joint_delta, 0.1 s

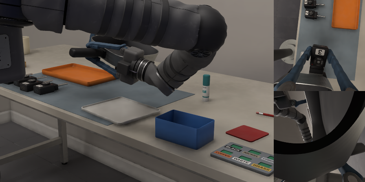R joints 78 33 -114 92 -136 -73 -27, 413 57 220, -36 90 23, -4 23 -97, 17. L joints 100 28 -100 88 -138 133 101, 556 208 214, -6 36 -93, 100 4 -4, 49. Camera -271 -943 449, 63 73 -28, 76 -65 -1

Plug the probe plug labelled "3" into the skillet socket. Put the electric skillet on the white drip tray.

R508461503459493435545483 L492478510496503497512490
